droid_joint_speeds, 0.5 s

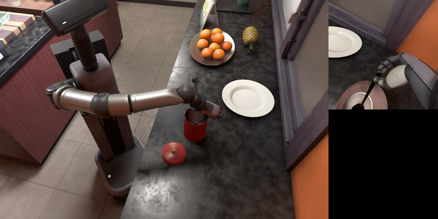R joints 111 -21 82 50 109 50 -135, 459 354 173, -25 31 -92, 81 58 -2, 19, tips 13 25 104, 20 58 105, 5 57 105, -8 33 55. Torso joints 756. Camera 868 -97 909, -56 31 -77, 51 86 -3

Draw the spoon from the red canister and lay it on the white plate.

[-0.04, 0.01, 0.05, 0.02, -0.09, 0.03, 0.02, 0.86, 0.000, 0.001, 0.002, 0.000, -0.005, 0.000, 0.001, -0.008, 0.001, 0.000, 0.002, 0.002, 0.002]
